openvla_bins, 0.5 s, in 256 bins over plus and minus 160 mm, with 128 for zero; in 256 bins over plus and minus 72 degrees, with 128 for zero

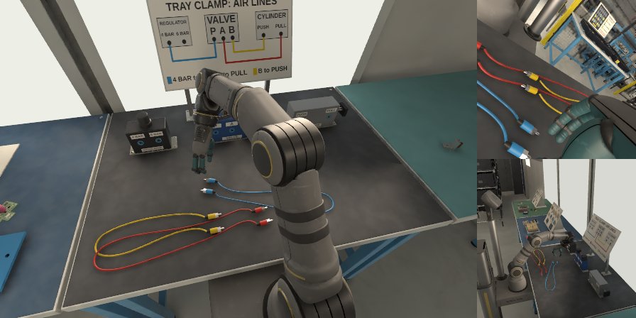R -91 16 626, 0 66 75, -34 71 -62, 30, tips 13 18 104, 18 60 105, 3 61 105. Base. Head -12 49. Camera 556, 0 -66 -75

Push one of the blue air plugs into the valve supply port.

123 133 131 128 122 121 95 128 128 128 128 128 128 128 128 128 128 128 128 128 128
